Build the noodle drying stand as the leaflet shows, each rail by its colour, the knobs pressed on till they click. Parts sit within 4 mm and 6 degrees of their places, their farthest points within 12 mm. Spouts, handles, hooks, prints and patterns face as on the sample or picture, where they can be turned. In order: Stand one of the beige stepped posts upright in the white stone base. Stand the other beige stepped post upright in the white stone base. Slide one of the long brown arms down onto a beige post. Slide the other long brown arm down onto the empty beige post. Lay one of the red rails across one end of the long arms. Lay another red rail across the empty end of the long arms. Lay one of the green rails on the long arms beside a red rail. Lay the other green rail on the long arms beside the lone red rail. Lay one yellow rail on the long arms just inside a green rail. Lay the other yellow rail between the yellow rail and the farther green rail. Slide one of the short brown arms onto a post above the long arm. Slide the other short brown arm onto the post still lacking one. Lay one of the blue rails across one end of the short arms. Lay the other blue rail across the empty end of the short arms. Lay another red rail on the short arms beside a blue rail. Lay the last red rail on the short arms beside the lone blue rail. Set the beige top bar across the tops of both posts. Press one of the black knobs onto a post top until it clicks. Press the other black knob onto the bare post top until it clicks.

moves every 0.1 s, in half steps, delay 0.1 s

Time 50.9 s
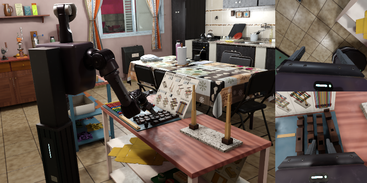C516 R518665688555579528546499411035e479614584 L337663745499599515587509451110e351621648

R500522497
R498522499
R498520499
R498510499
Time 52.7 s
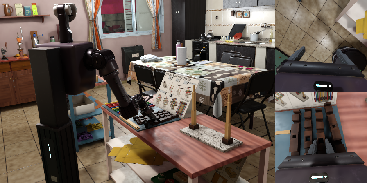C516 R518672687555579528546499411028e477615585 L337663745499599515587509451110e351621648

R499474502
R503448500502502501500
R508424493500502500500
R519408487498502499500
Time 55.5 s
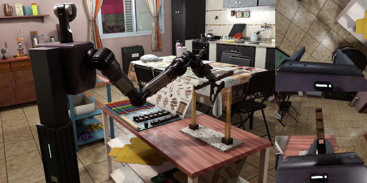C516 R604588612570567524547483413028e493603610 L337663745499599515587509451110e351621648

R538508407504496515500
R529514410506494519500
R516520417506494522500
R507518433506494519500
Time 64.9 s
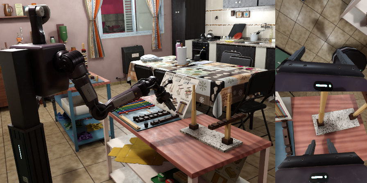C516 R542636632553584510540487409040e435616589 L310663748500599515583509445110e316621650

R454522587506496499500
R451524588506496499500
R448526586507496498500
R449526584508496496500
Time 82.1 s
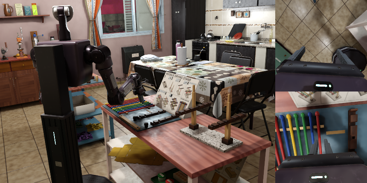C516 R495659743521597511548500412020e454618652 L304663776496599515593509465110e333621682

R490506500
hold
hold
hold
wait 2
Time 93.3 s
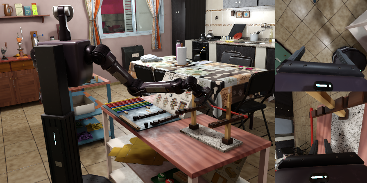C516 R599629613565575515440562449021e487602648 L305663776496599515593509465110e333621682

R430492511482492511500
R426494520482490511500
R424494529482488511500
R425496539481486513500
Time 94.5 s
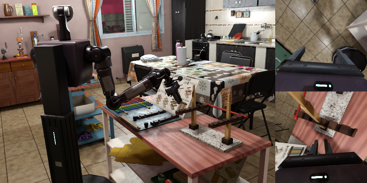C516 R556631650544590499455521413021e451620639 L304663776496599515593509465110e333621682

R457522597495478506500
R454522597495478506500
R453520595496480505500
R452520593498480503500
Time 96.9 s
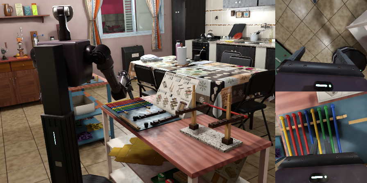C516 R474657766528595515539502408021e458614666 L304663776496599515593509465110e333621682

R437512553500488497500
R454510536501492498500
R472506522501494498500
R485502511501496498500
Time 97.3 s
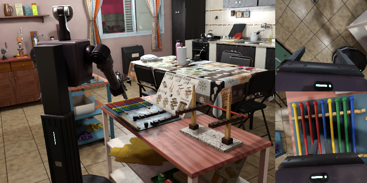C516 R462660777530594516547500412021e455609677 L304663776496599515593508465110e333621682

R494500505
R497500500
hold
hold
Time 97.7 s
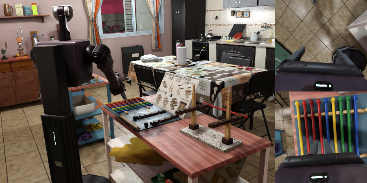C516 R460660779530594517548500412021e454609679 L304663776496599515593508465110e333621682

R501498498
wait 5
R504500495
hold
hold
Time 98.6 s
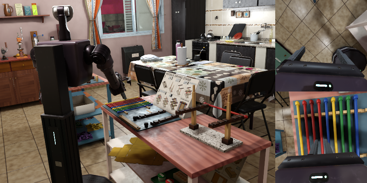C516 R460660779530594517548500412021e454609679 L304663776497599515593508465110e333621682

hold
R504514498e505494506
R504530498
R504540498
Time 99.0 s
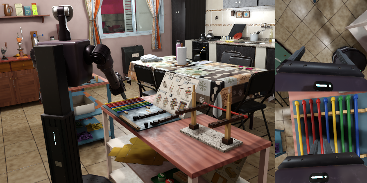C516 R460662778530594517548500412021e455608679 L304663776497599515593508465110e333621682

R502542497
R501536496
R500526497
R501514498
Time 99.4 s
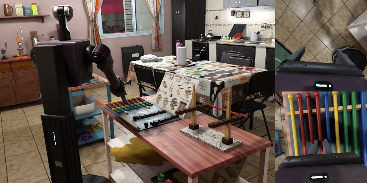C516 R461671778530594517548500412021e455608680 L304663776496599515593508465110e333621682

hold
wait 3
R500498497500500500479
hold
hold
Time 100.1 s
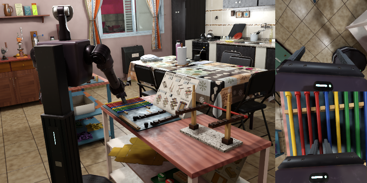C516 R461673778530594517548500412021e454608680 L304663776496599515593508465110e333621682

hold
hold
hold
R501490498
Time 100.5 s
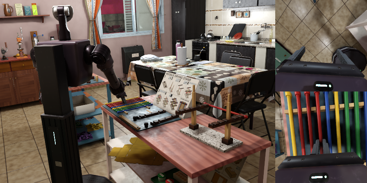C516 R461673778530594517548500412011e454608680 L304663776496599515593508465110e333621682

R500474497
R502456494499500502500
R509440487499502502500
R520436475502508504500
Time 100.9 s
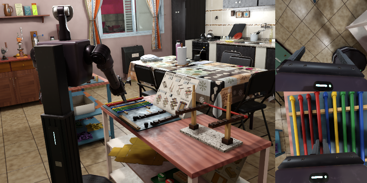C516 R461666778529594516548500412011e455608679 L304663776496599515593508465110e333621682

R533446462504512505500
R542458449505516504500
R551466441506518505500
R558472434506520505500
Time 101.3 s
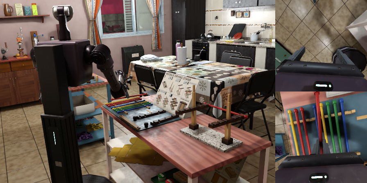C516 R469655769528595517539505408011e457612671 L304663776497599515593508465110e333621682

R563476427506524505500
R564478423508524503500
R564480418508524503500
R564482416508526503500
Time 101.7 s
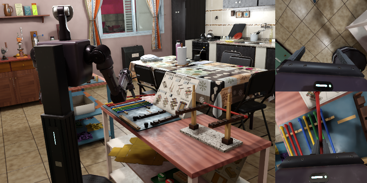C516 R482649753527595518522512403011e458616657 L304663776497599515593508465110e333621682

R564484413507528500500
R564484413506526499500
R562484412506526499500
R559484412506528499500
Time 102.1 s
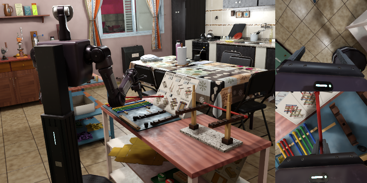C516 R497646734530594517502517402011e456619642 L304663776496599515593508465110e333621682

R558484411504528498500
R557482408502526497500e483500455
R556482407504526495500e482498460
R553482407502528494500e484496461
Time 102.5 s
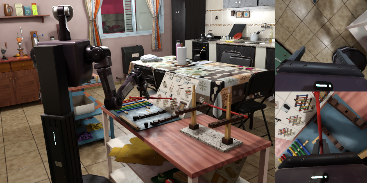C516 R510642713534593514482521404011e452619631 L304663776496599515593509465110e333621682

R553480407501528496500e488496466
R552480404501528496500e488496472
R551480403499526494500e487494473
R551478403499526494500
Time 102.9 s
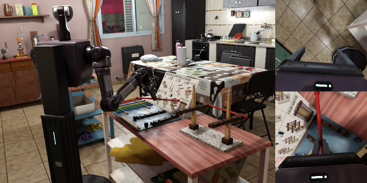C516 R522638692540591507462523410011e447619623 L304663776496599515593509465110e333621682

R548478404499526494500
R546478403496526495500
R546478403496524495500
R548478404498522496500
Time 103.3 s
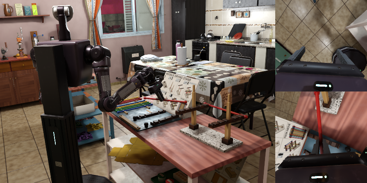C516 R533633671544590497446524419011e444618619 L304663776496599515593509465110e333621682

R549480402498522496500
R549482402496522495500
R548486404497520498500
R550488405498518499500
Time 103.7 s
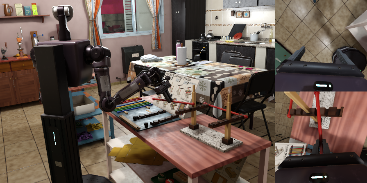C516 R543629649545589488434524428011e444618620 L304663776496599515593509465110e333621682

R551488403497516500500
R548490404497514500500
R545496404499512502500
R543498403502512504500
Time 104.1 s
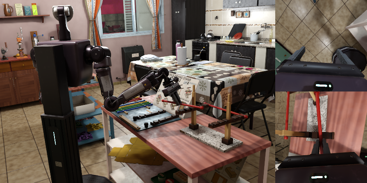C516 R555628628542589483426523436011e450618624 L304663776496599515593509465110e333621682

R542502402504512505500
R538506407504510505500
R531510416504508505500
R524508433502506504500
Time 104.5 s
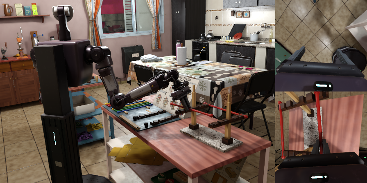C516 R564629607537591482420521443011e460616627 L305663776496599515593509465110e333621682

R516506455502504501500
R508502471
R503500485500500500500
R500498493502500501500
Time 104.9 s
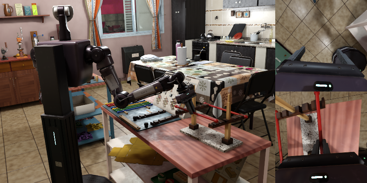C516 R567631598535592483419521446011e466614627 L305663776496599515593509465110e333621682

R498498496
hold
hold
hold
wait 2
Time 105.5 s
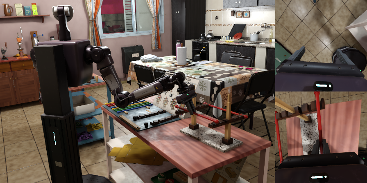C516 R567631597535592483419521446011e467614627 L305663776496599515593509465110e333621682

hold
R494498501
hold
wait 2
R498506499498500499500
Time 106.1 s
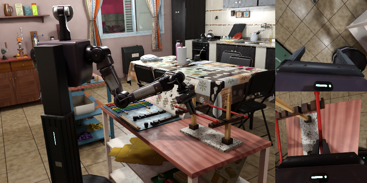C516 R567631598535592483419521446011e467614627 L304663776496599515593509465110e333621682

R498514499498502499500
R496518499
R497516498
R497516498
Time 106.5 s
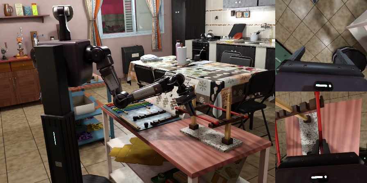C516 R567634598535592482418521446011e465614627 L305663776496599515593509465110e333621682

R498516499
R498518499
R497516500
R497508500
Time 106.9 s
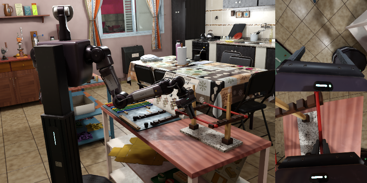C516 R567638598535592482418521446011e464615628 L305663776496599515593509465110e333621682

hold
hold
R497498498500500500510
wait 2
R498498499
